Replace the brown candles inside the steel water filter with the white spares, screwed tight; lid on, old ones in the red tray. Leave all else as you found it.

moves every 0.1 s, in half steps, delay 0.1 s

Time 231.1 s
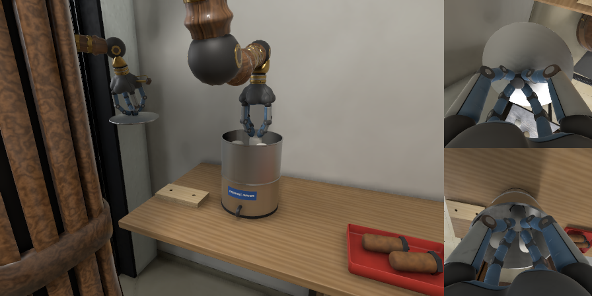C519 R532560483501600500561500421023t500479679i521500679m500522679r480499679e495497385 L396550545506594532560523423027t500524676i523500676m500477676r476500676e306464467

R502500497499408502500 Lt501478486
R501498496500408500500 Lt501478486
R501498496500408500500 Lt501478486
R499500497500408500500e516498501 Lt501478487
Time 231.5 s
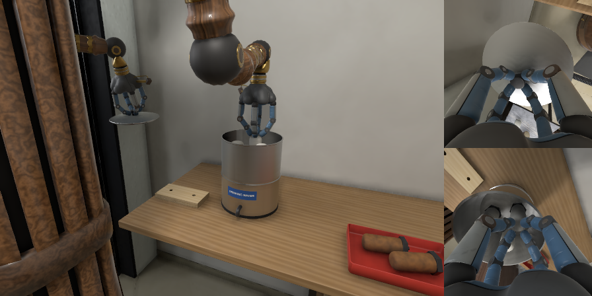C519 R532560483500600500598499481024t500478679i521500679m500522679r479500679e496496385 L397550545506595532560522423027t500524676i523500676m500477676r476500676e306464467

R501500498500408500500 Lt501478487
R502498497500408500500 Lt501478486
R502498497499408502500 Lt501478486
R501500496499408502500 Lt501478486
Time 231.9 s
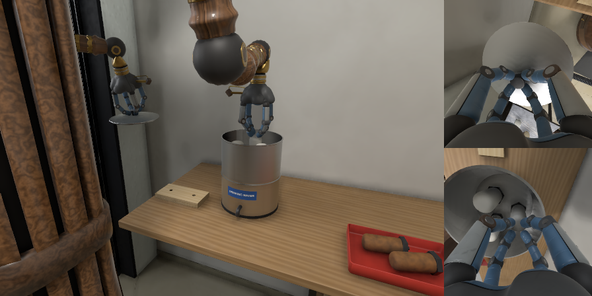C519 R532560483501600500581500558024t500478679i521500679m500522679r479500679e498496384 L396550545506594532560522423027t500524676i523500676m500477676r476500676e306464467

R502500497500408500500 Lt501478487
R499500497500408500500 Lt501478487
R499498497500408500500 Lt501478486
R499498497500408500500 Lt501478486
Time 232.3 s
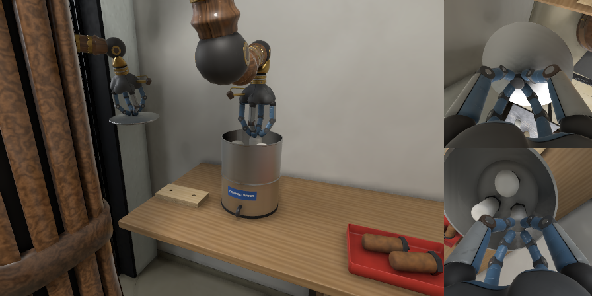C519 R532560483501600500531500595024t500478679i521500679m500522679r479500679e499496384 L396550545506595532560522423027t500524676i523500676m500477676r476500676e306464467

R502500497500406500500 Lt501478486
R502500497499404502500 Lt501478487
R501498496499404502500e522496500 Lt501478487
R499498497500404500500 Lt501478486i463497473
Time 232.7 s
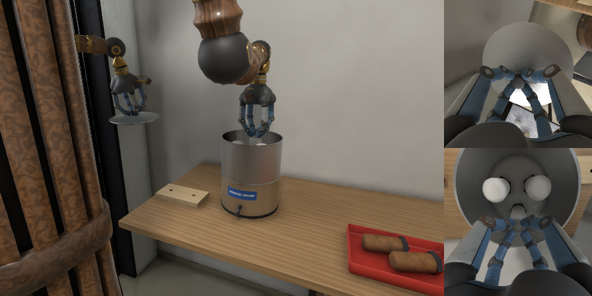C519 R532560483500600500451500587024t500478679i521500679m500522679r479500679e502496383 L396550545506595532560522423027t500524676i523500676m500477676r476500676e306464467

R502500497500404500500 Lt501478486
R499500497500404500500 Lt501478486
R501498496500404500500 Lt501478486
R501498496500404500500 Lt501478486
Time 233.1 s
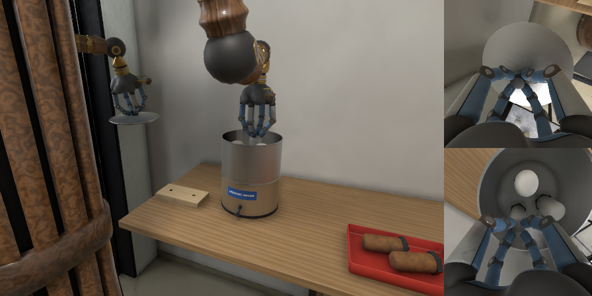C519 R532560483501600500405501530024t500478679i521500679m500522679r479500679e504496382 L397550545506595532560522423027t500524676i523500676m500477676r476500676e306464467

R502498497500404500500 Lt501478486
R499500497500404500500e527492499 Lt501478486
R501500496500404500500 Lt501478486
R502498497499402502500 Lt501478487
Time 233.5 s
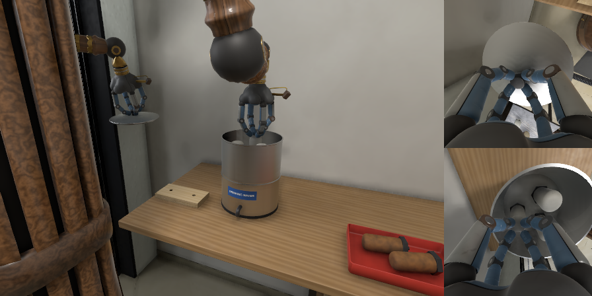C519 R532560483501600500410501457024t500478679i521500679m500522679r479500679e508495381 L396550545506595532560522423027t500524676i523500676m500477676r476500676e306464467

R499498497499400502500 Lt501478487
R501504496502416501500 Lt501478486
R501514496502456501500 Lt501478486i463496473
R501520496500506500500 Lt501478486
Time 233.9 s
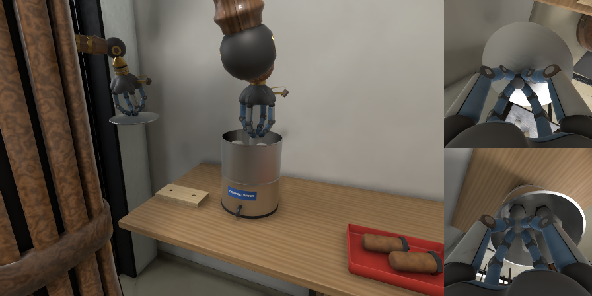C519 R532561483501600500448500415024t500478679i521500679m500522679r479500679e511494380 L397550545506595532560522423027t500524676i523500676m500477676r476500676e306464467

R502514497500558500500 Lt501478486
R501514496500590500500 Lt501478487
R501514496500600500500t500501500 Lt501478487
R502514497500600500500i501502501 Lt501478487
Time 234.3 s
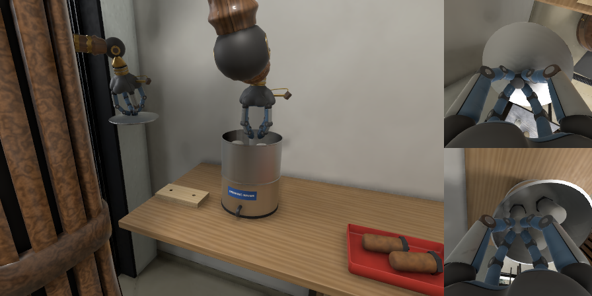C519 R532562483501600500415501447024t500478679i521498678m500522679r479501678e509494381 L396550545506594532560522423027t500524676i523500676m500477676r476500676e306464467

R501514496500600500500 Lt501478486
R501514496500600500500i501502501r500497501 Lt501478486
R501514496500600500500m501499500r500496501 Lt501478486
R501514496500600500500i501502501 Lt501478486
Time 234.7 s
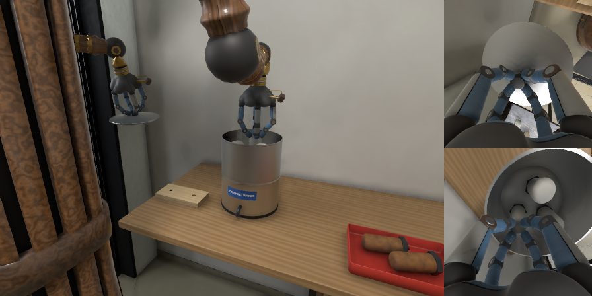C519 R532562483500600500402500520023t500479679i521499678m500522679r478502679e505495382 L396550545506594532560522423027t500524676i523500676m500477676r476500676e306464467

R501514496500600500500m501498499 Lt501478487
R501512496500600500500i501503501r501497500 Lt501478487
R501512496500600500500r502497500 Lt501478486
R501512496500598500500 Lt501478486
